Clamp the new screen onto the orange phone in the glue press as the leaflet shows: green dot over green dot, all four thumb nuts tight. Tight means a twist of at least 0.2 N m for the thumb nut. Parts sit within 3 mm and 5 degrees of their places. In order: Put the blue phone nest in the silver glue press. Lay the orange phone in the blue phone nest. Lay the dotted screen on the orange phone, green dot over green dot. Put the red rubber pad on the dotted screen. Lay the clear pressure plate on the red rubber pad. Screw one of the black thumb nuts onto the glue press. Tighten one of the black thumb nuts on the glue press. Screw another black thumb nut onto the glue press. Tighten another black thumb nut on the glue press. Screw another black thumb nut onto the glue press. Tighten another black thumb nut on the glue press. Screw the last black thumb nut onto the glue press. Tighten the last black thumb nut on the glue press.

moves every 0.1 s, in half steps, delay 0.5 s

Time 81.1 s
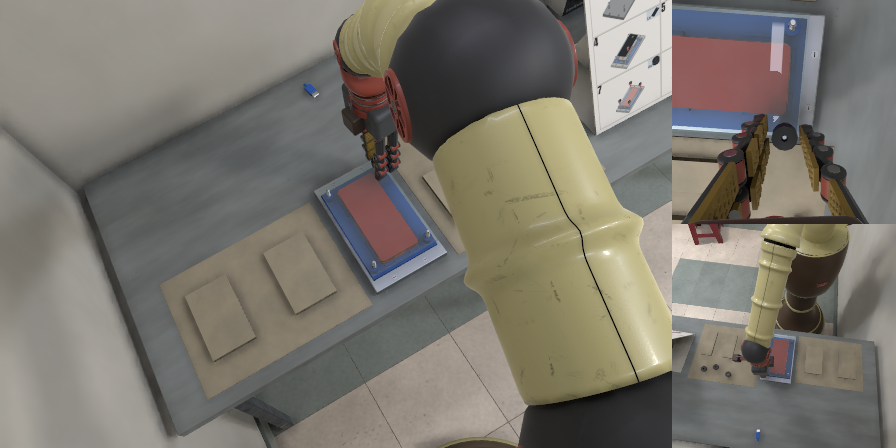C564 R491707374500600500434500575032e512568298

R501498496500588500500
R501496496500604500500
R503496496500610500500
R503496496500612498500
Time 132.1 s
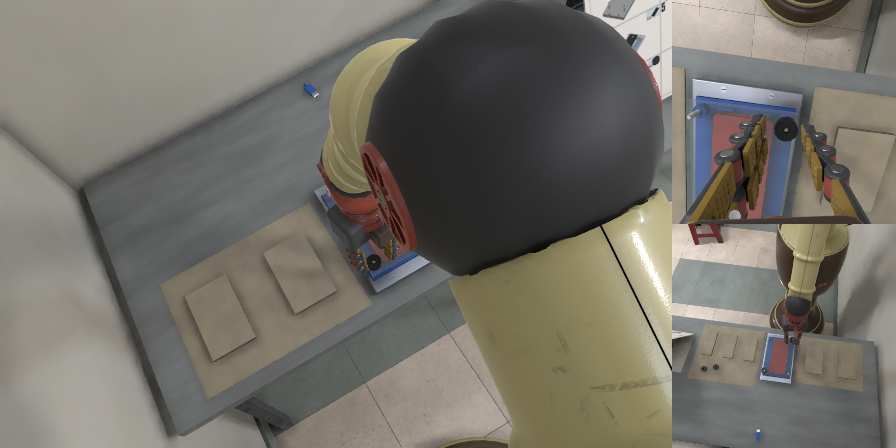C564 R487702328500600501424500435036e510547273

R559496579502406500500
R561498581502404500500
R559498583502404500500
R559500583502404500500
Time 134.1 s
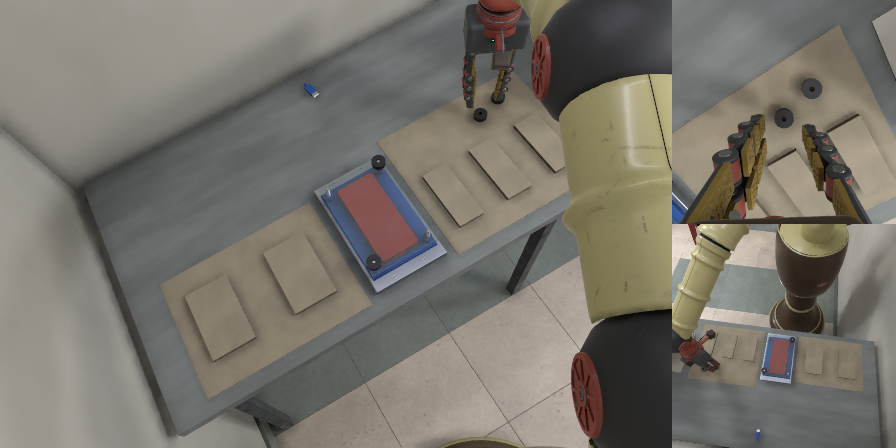C564 R539702403500600500600500498038e538581310

R501538496500492500500
R501552496502492500500
R502552498502492500500
R499540496
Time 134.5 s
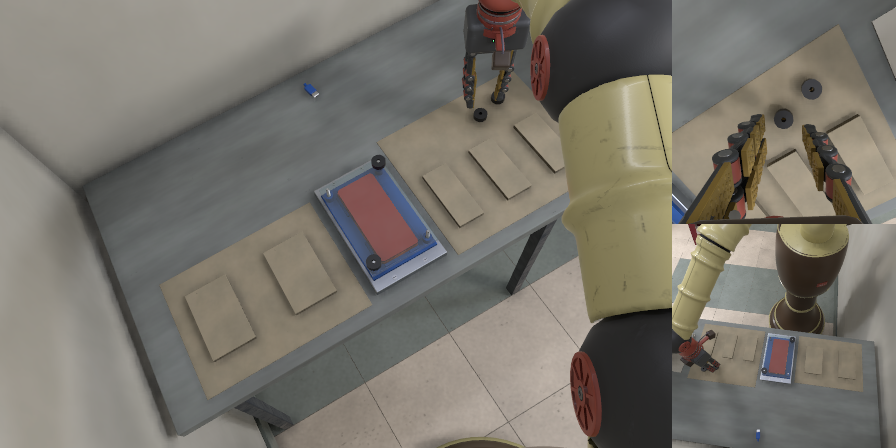C564 R539702403500600500600500498038e538582310

R499524496
R499508496
hold
hold
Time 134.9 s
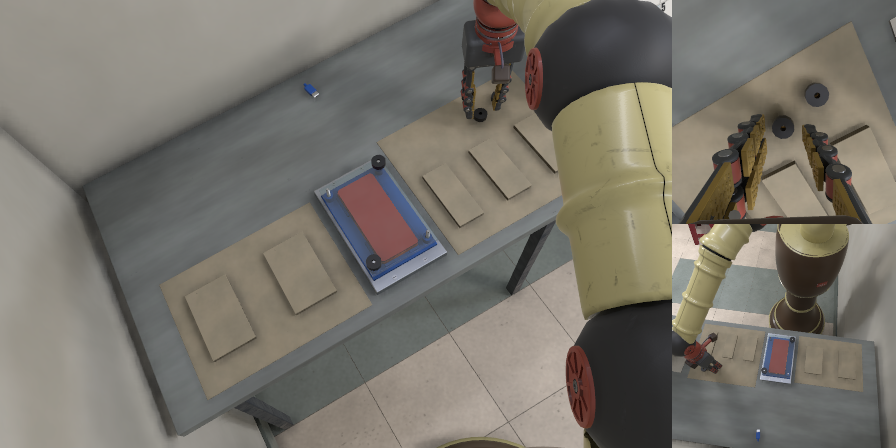C564 R540712403500600500600500503038e538587312

R502496498500500500479
hold
hold
hold
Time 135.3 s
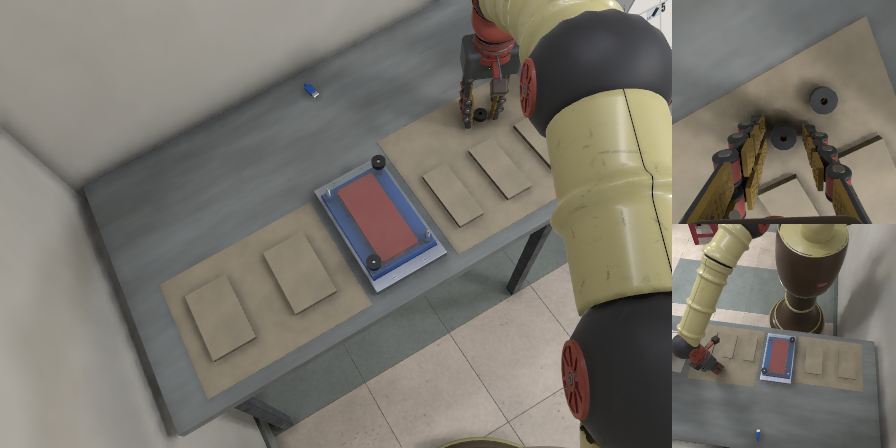C564 R539717403500600500600500505038e538591313

hold
hold
hold
hold
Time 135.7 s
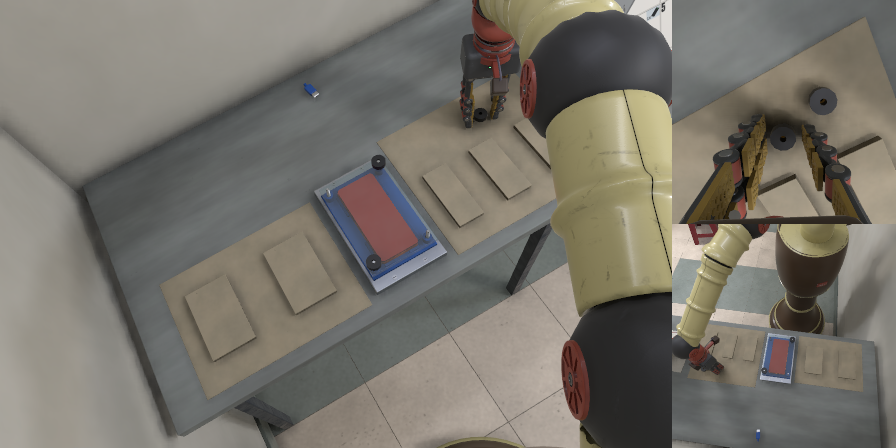C564 R540717403500600500600500505034e538591313

R499496496500500500490
hold
hold
hold
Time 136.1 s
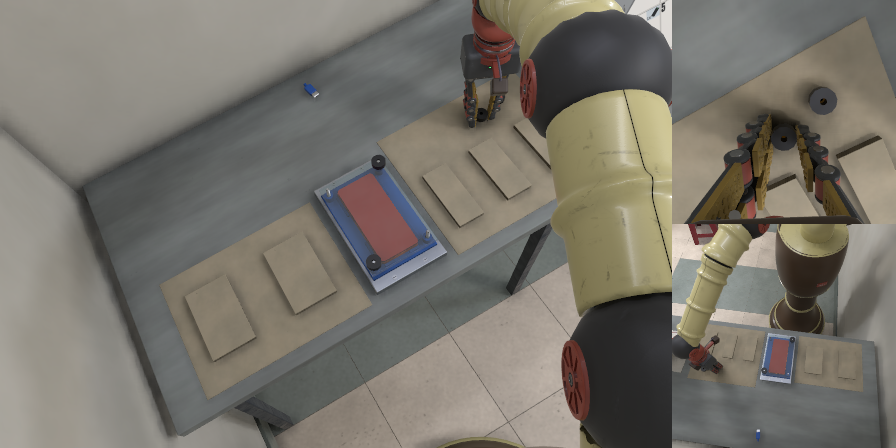C564 R540717403500600500600500505024e538591313

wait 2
R502482498
R502466498500494502500
R500444498502476502500
R499434494500460500500
R496436484500450500500
R491448475500450500500
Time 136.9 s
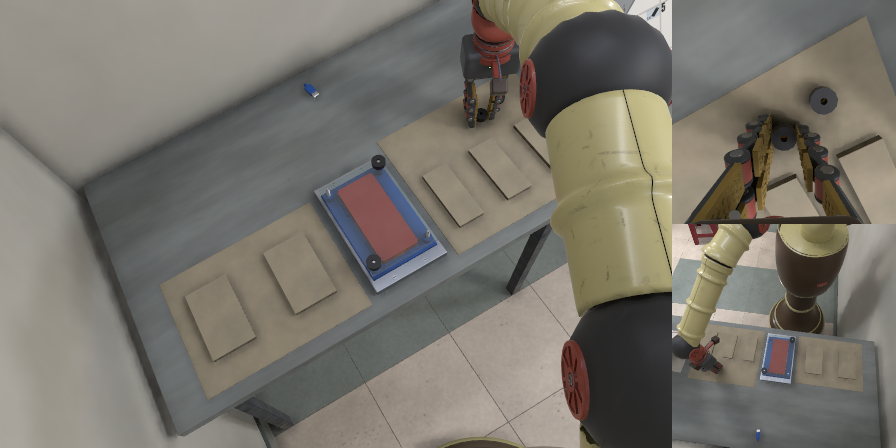C564 R539717403500600500600500505024e538591313

R488468469500462500500
R488486471498478500500
R491498481498490500500
R497496494
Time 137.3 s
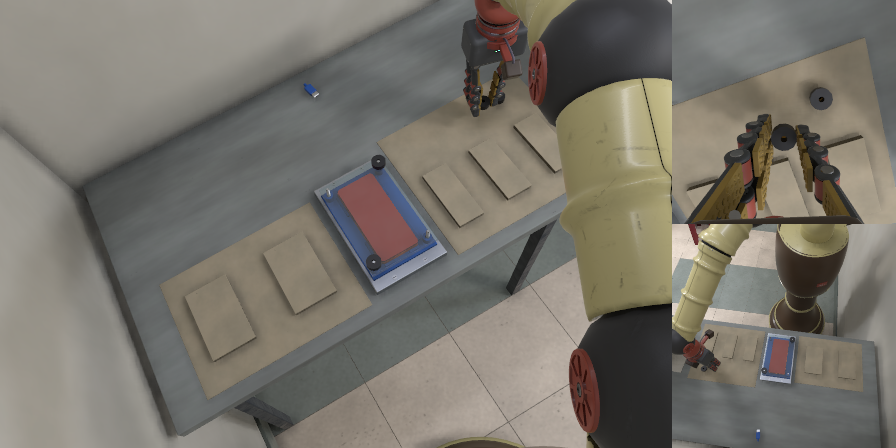C564 R539706402500600501597500526024e538584311

hold
hold
R491494477500486500500
R482494456500466500500
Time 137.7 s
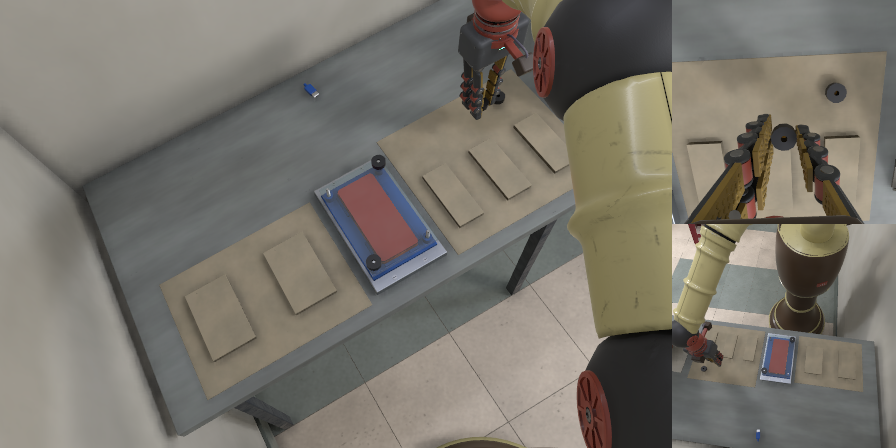C564 R537701397500600500588500548024e537576307

R472494437502440500500
R468494426500420500500
R468496426498410500500
R469498431498408500500
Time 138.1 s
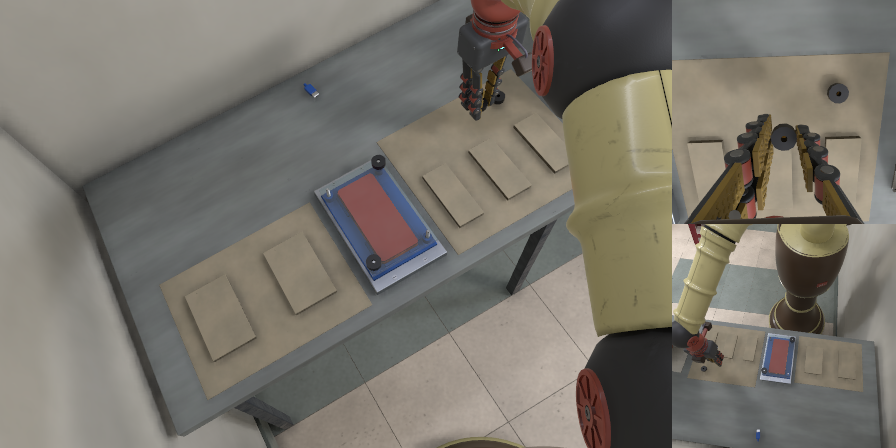C564 R537701397500600500587500550024e537576307

R472498437498406500500
R472496439500406500500
R474494439500406502500
R474496437498406502500
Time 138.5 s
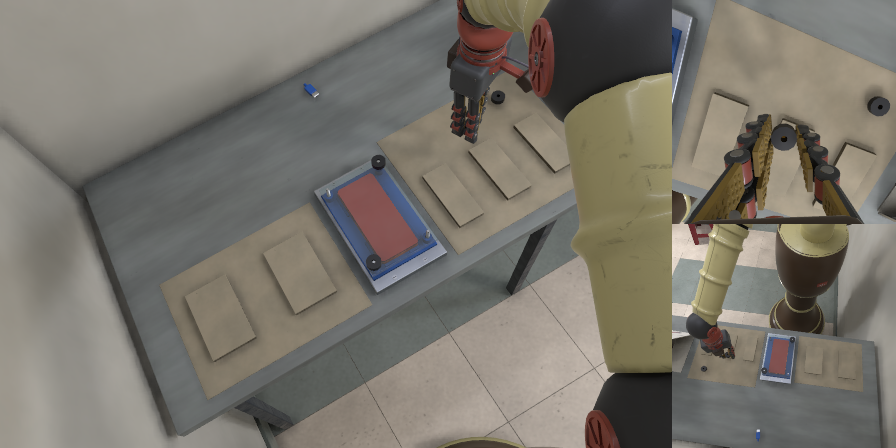C564 R530701383500600501553499585024e534567301

R474496437498406500500
R472496437500406500500
R469496435500406500500
R469496431498406500500
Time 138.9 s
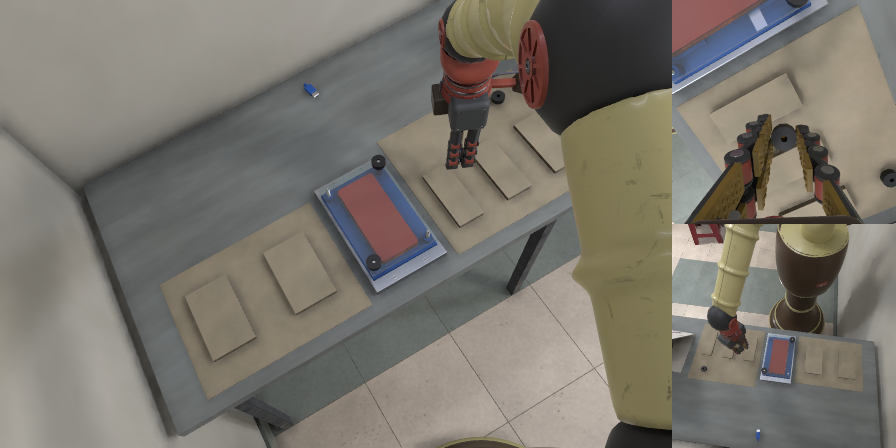C564 R524701370500600501486499599024e530560294

R469496429498414500500
R471498429498426502500
R477502445500450502500
R485504464500472500500
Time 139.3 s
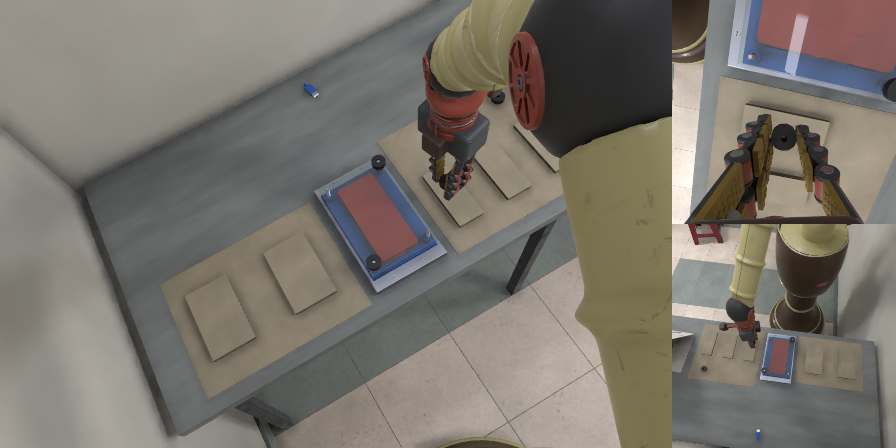C564 R518701357500600501425500566024e527554287

R494502483498488500500
hold
hold
hold
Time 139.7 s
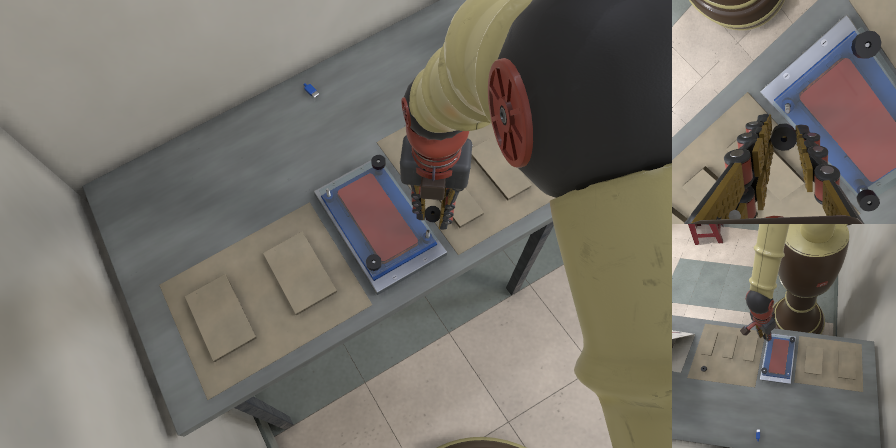C564 R511701342500600501401500512024e524549280

R499498494
R499502492
R501508494
R502512498
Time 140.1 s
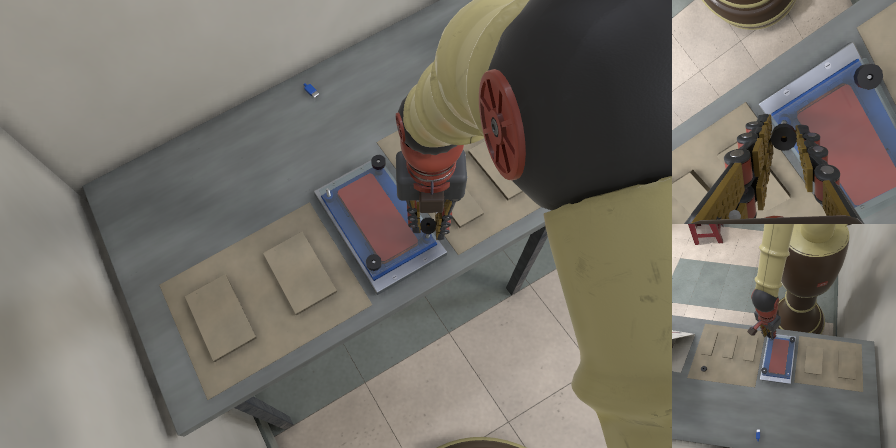C564 R510702340500600500400500504024e522548279

R502514498
R500516498502504500500
R500518498500532500500
R500516498500564500500
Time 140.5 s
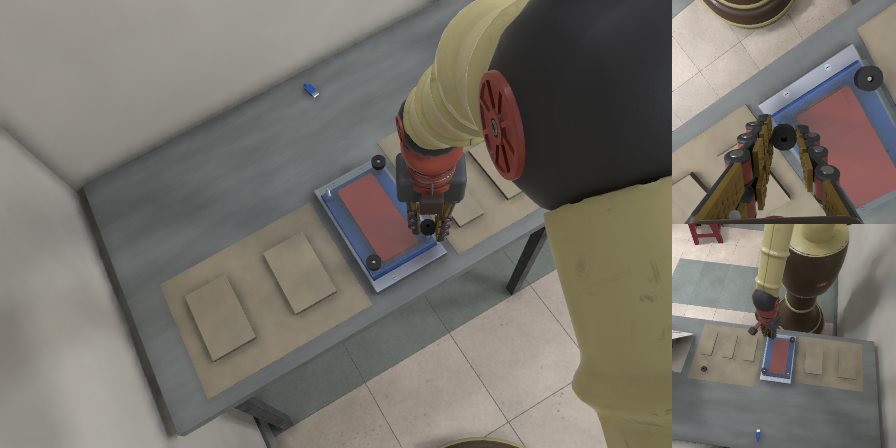C564 R509703339500600500400500504024e522548279

R501510496500590500500
R501496494500604500500
R501496494500610500500
R501496494500610500500
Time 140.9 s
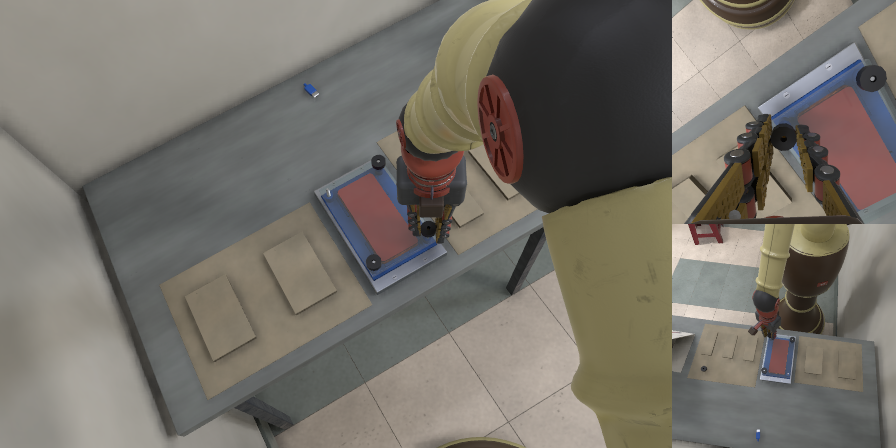C564 R510704339500600501400500508024e522550280

R501496494500612500500
R501496494500612500500
R501496494500612498500
R501496494500610498500
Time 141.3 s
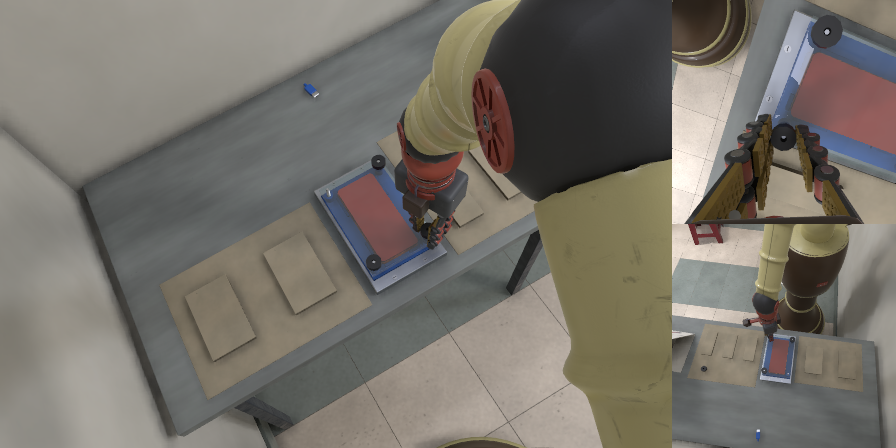C564 R510707339500600500428500569023e522551281

R501496494500610500500
R501496494500612500500
R501496494500612500500
R499496494500612500500
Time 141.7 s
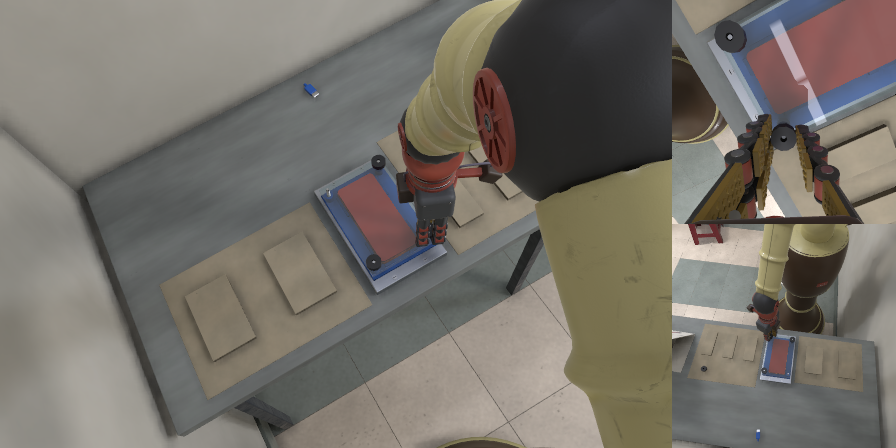C564 R510707339500600501502499600023e522551281

R499496494500612500500
R499496494500612500500
R499496494500610500500
R499496494500610500500
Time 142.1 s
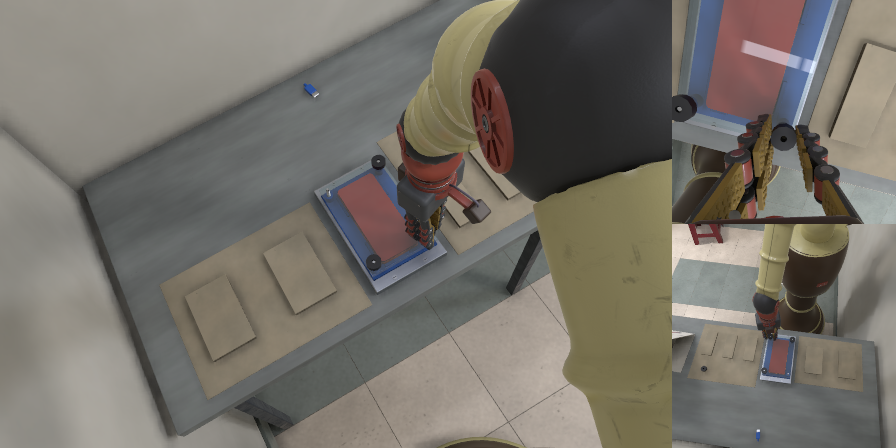C564 R510707339500600501575500566023e522551281

R499496494500612500500
R499496494500612500500
R499496494500612500500
R499496496500612500500
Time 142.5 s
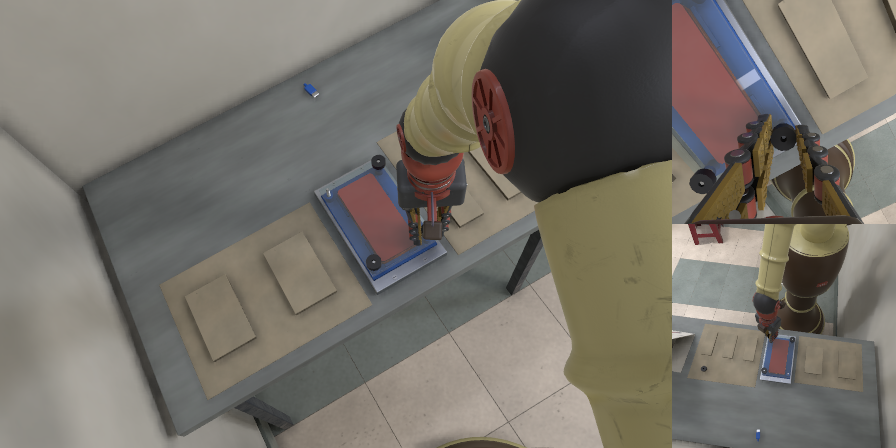C564 R510707339500600501599500489023e522551281

R499496496500610500500
R499496496500610500500
R499496496500612500500
R499496496500612500500
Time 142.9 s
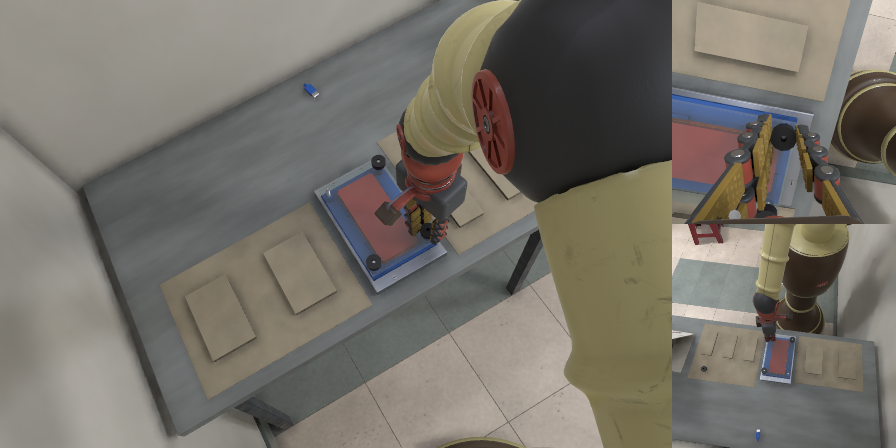C564 R510707339500600501559501420023e522551281

R499496496500612500500
R500496498500606500500
R500494498500580500500
R499494496500550500500
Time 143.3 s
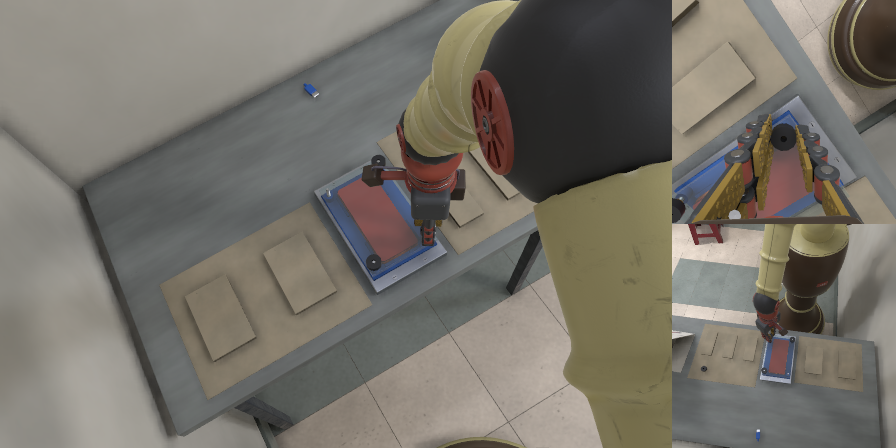C564 R510707339500600501481501402023e522551281

R499494496500522500500
R499494496500506500500
hold
hold
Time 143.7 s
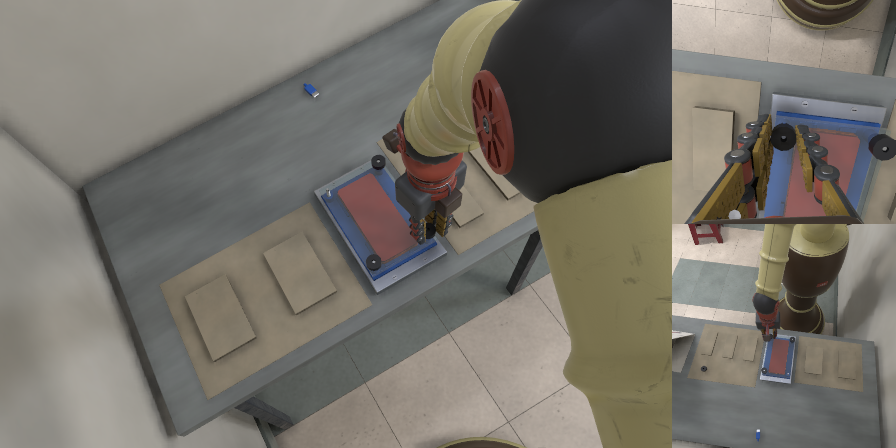C564 R510707339500600500417500444023e522551281

R499494496500502500515
R499494496500500500508
R499494496500468500500
R499494496500432500500
R500496498500406500500
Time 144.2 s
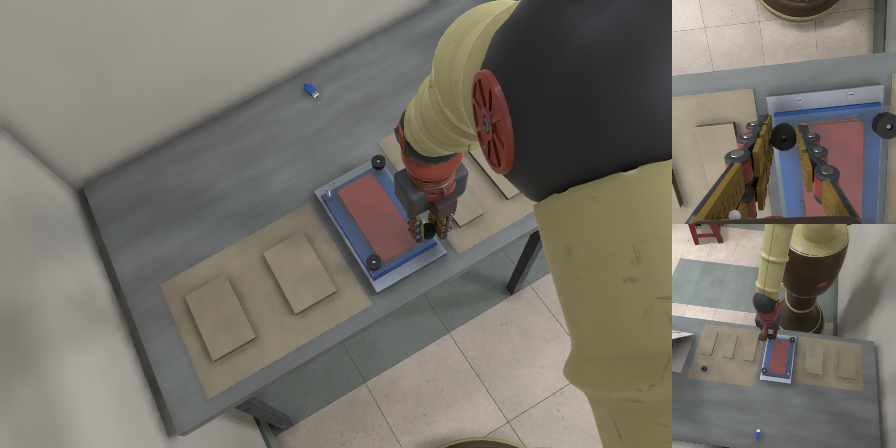C564 R510707339500600501409500458023e522551281

R500498500500392500500
R502498498500388500500
R502496498500388500500
R501496496500388502500
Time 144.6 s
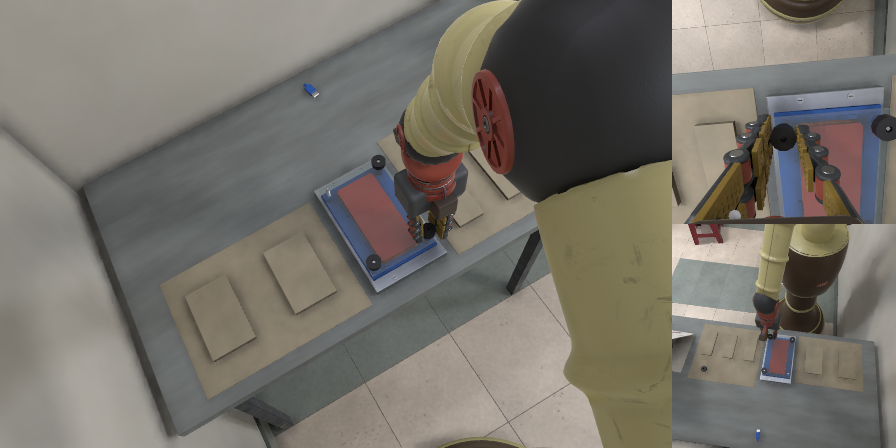C564 R509707339500600500413500450027e522551281

R499496496500388502500
R501496496500388500500
R502496498500388500500
R502496498500390500500
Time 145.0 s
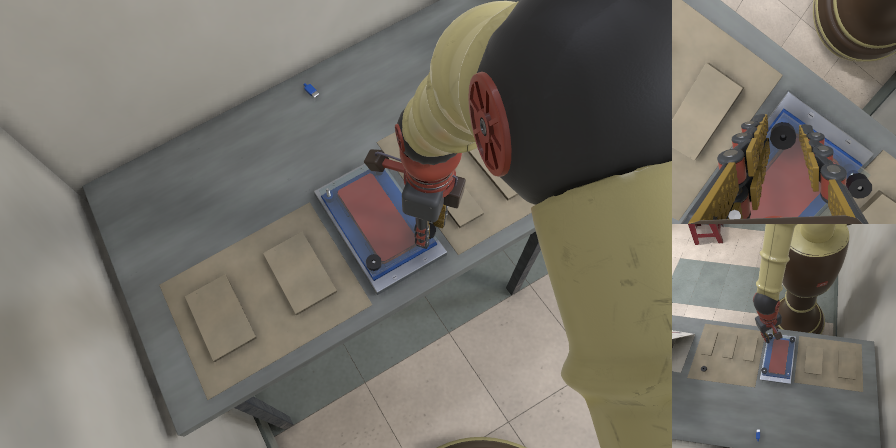C564 R509707339500600501471501404031e522551281

R502496498500390500500
R502496498500388500500
R500496498500388500500
R499496496500388500500
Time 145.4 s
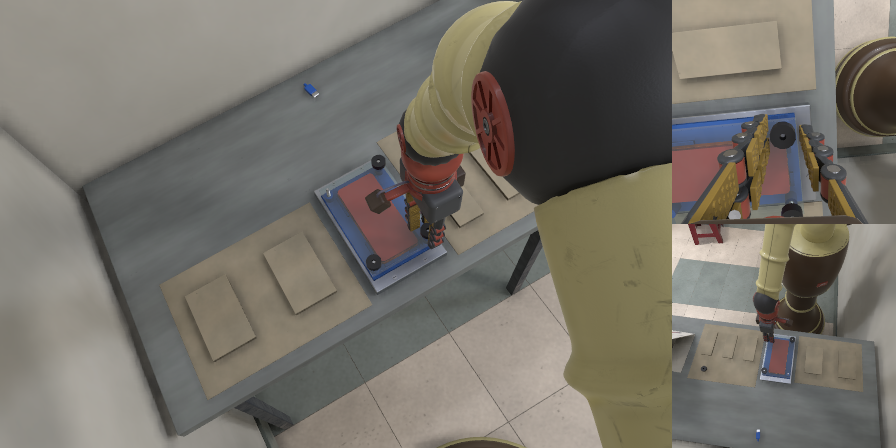C564 R509707339500600500552501415031e522551281

R501496496500388500500
R502496498500388502500
R502496498500388502500
R502496498500388500500
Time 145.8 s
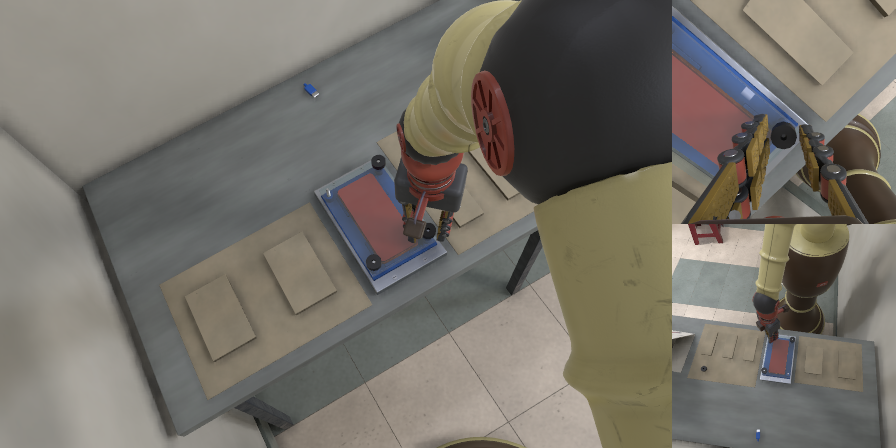C564 R510707339500600500598500481031e522551281

R502498498500388500500
R500498498500388500500
R500496498500388500500
R500496498500388502500
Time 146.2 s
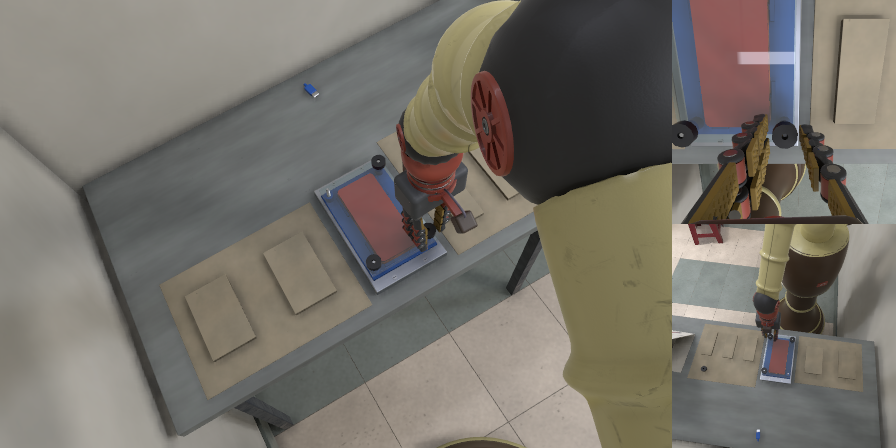C564 R510706339500600500580500560031e522551281

R500496498500388502500
R502496498502388500500
R502496498502394500485
R499496496500422500500
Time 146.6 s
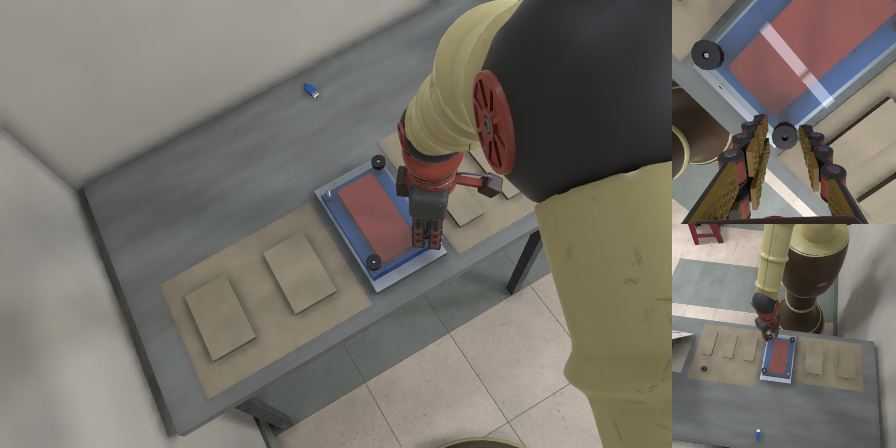C564 R510707339500600500508500600031e522551281

R500496498500458500500
R500498498500508500500
R501498496500556500500
R501496496500588500500
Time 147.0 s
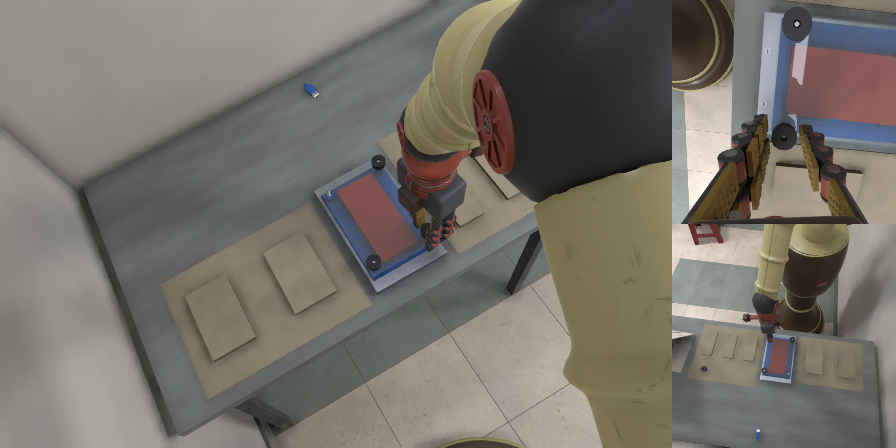C564 R510706339500600500431500573031e522551281

R501496496500604500500
R501496496500610500500
R501496496500612500490
R501496494500612500500
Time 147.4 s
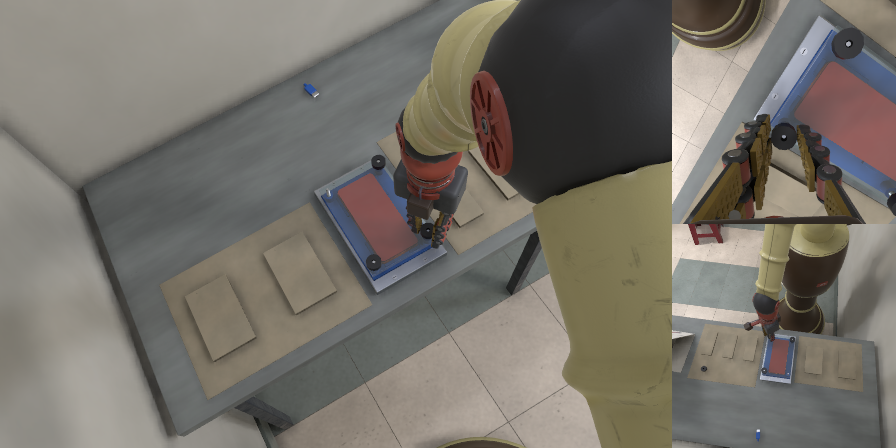C564 R509706339500600500412500548025e522551281

R501496494500612500500
R501496494500612500500
R501496494500610498500
R501496494500610498500
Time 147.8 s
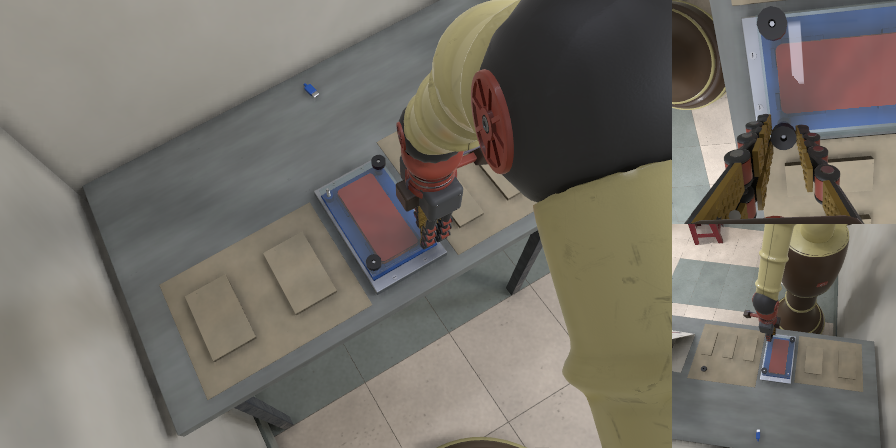C564 R510707339500600500466500594024e522551281

R499496494500612500500
R499496494500612500500
R499496494500610500500
R499496494500610500500
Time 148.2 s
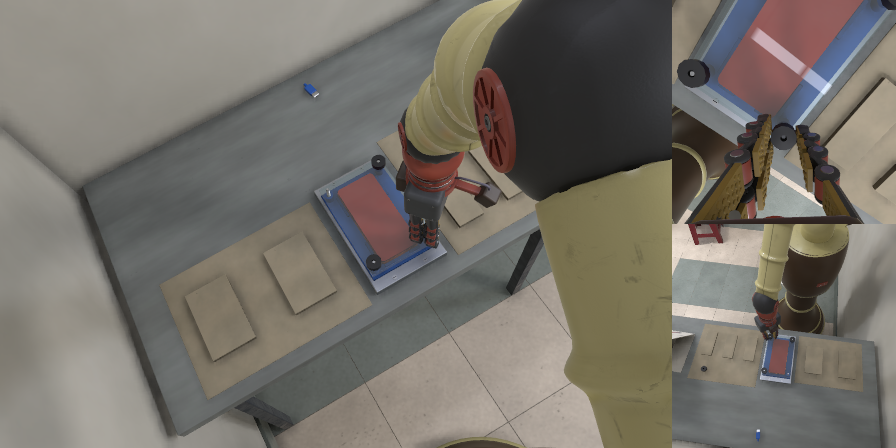C564 R510707339499600501547500588024e522551281

R499496494500612500500
R499496494498612500500
R499496496498612500500
R499496496500610500500
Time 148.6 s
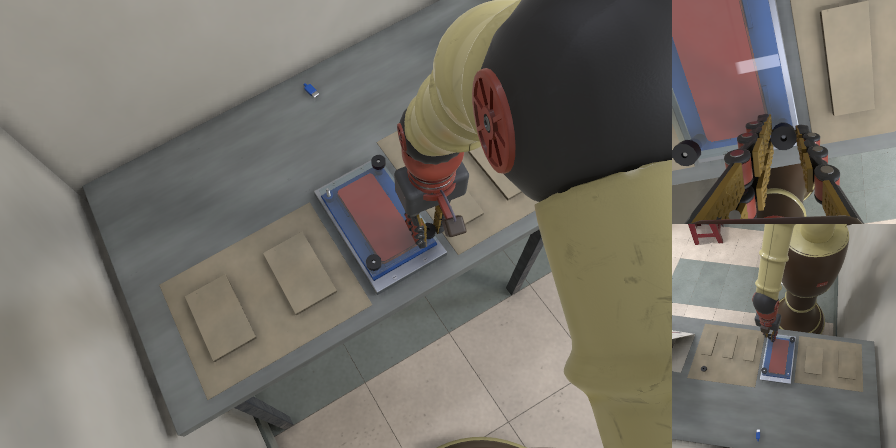C564 R510707339500600501597500525024e522551281

R499496496500610500500
R499496496500612500500
R499496496500612500500
R499496496498610500500
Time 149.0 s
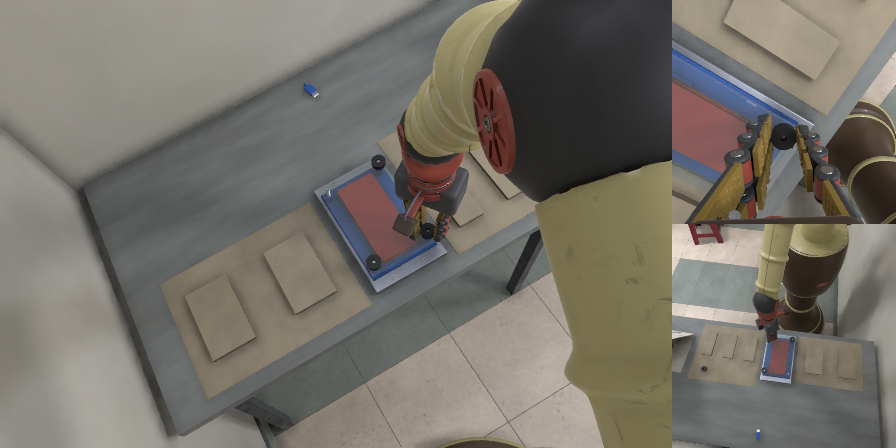C564 R510707339500600501583501445024e522551281

R499496496498610500500
R499496496500612500500
R499496496500606500500
R500496498500580500500
